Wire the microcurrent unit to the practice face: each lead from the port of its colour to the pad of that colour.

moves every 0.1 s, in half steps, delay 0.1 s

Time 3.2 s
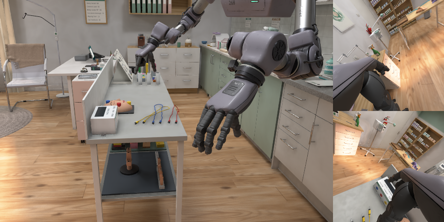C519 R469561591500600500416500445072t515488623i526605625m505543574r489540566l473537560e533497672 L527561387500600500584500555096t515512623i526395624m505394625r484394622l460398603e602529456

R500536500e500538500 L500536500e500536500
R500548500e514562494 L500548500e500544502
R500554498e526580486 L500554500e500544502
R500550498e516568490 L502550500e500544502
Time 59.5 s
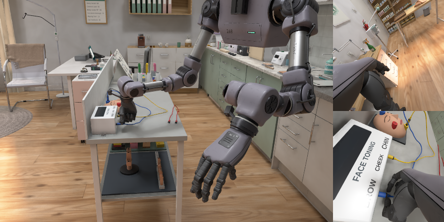C519 R440629570482589459518544588008t516530609i522563610m505544572r489540565l473538558e523568591 L527591387500600500584500555096t515512623i526395624m505394625r484394622l460398603e602559456

Ri500499500r500500501l500500501
R500492502500498500500i500499500
R500480508
R510468518500494502500
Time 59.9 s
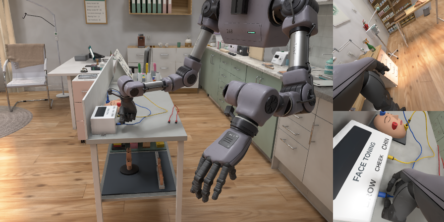C519 R441628570483589459517544588009t516529609i522563610m505544575r489540566l473538560e523568592 L527591387500600500584500555096t515512623i526395624m505394625r484394622l460398603e602559456

R526464528502490502500
R552466540504474506500
R572472549508456510500
R586480557510442514500
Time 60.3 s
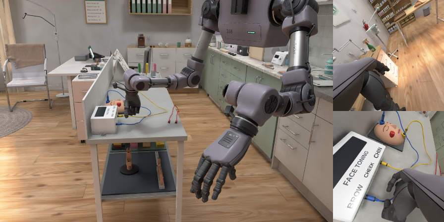C519 R448621576485590458504543590009t516529609i522563610m505544575r489540566l473538560e529571599 L526591386500600500584500555096t515512623i526395624m505394625r484394622l460398603e602559456

R588488557510438514500
R588494557510436514500
R588500555510438514500
R586504553510438516500
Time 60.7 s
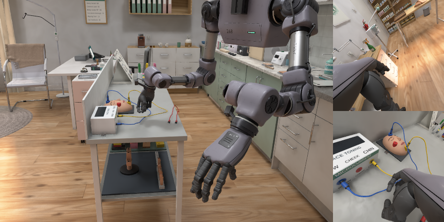C519 R466618588494592461461534586009t516529609i522563610m505544575r489540566l473538560e551572617 L527591387500600500584500555096t515512623i526395624m505394625r484394622l460398603e602559456

R588508551510436516500
R584510549510438514500
R582514549510438514500
R578520547510438516500
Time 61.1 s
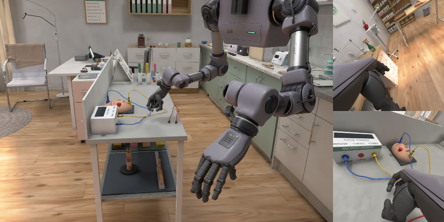C519 R484620598501594467425522562009t516529609i522563610m505544575r489540566l473538560e572563636 L527591387500600500584500555096t515512623i526395624m505394625r484394622l460398603e602559456

R574526543510438516500
R562530535508444514500
R550532528506450512500
R532530518506462508500
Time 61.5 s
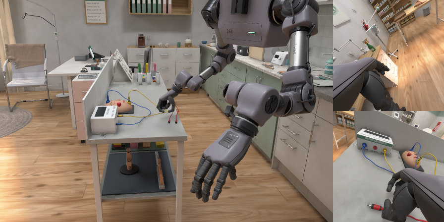C519 R498625607503597475404510526009t516529609i522563610m505544575r489540566l473538560e585548652 L527591387500600500584500555096t515512623i526395624m505394625r484394622l460398603e602559456

R518528508504476506500
R506520502500488502500
hold
R498502502500500500500
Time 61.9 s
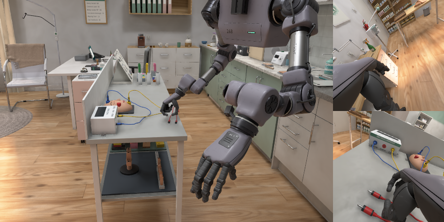C519 R502630609504597478401506511009t516529609i522563610m505544575r489540566l473538560e587545654 L527591387500600500584500555096t515512623i526395624m505394625r484394622l460398603e602559456

hold
R500500498
hold
R500506494500508500500
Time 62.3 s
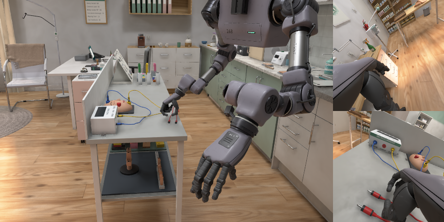C519 R502630609504597478401506511009t516529609i522563610m505544575r489540566l473538560e587545654 L527591387500600500584500555096t515512623i526395624m505394625r484394622l460398603e602559456

R498518486500520500500
R500528480500520500500
R500530486500510500500
R500526496
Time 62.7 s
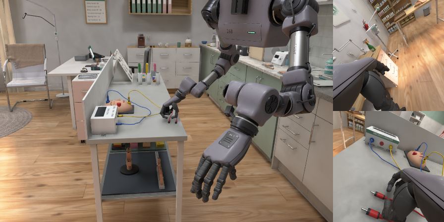C519 R502634606501597477402506521009t516529609i522563610m505544575r489540566l473538560e589549647 L527591386500600500584500555096t515512623i526395624m505394625r484394622l460398603e602559456

R498520500
R500512500
hold
R502504500
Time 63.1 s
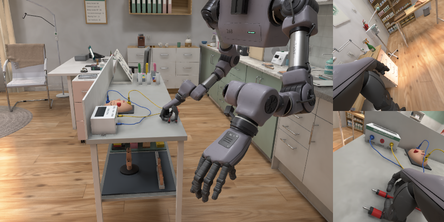C519 R501637606501597477403506521009t515529609i522563610m505544575r489540566l473538560e589552644 L527591387500600500584500555096t515512623i526395624m505394625r484394622l460398603e602559456

Rt501501500
Rt501501499
hold
Rt500502500i500498500
